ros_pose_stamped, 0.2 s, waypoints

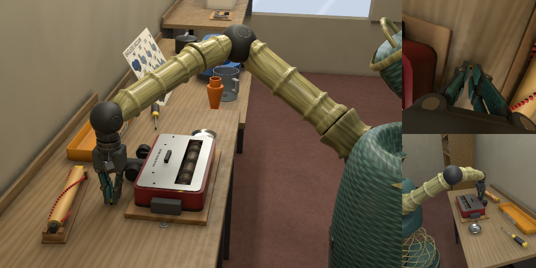R 790 -73 -19, 0 0 -100, 100 -3 0, 10. Camera 432 1051 744, 9 -89 -44, -99 -11 2
pose: {position: {x: 0.7898, y: -0.0735, z: -0.0194}, orientation: {x: -0.716, y: -0.698, z: 0.000, w: 0.003}}
gripper: {position: 0.0101}

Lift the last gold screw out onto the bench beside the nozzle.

pose: {position: {x: 0.7897, y: -0.0728, z: -0.0209}, orientation: {x: -0.716, y: -0.698, z: 0.000, w: 0.003}}
gripper: {position: 0.0086}
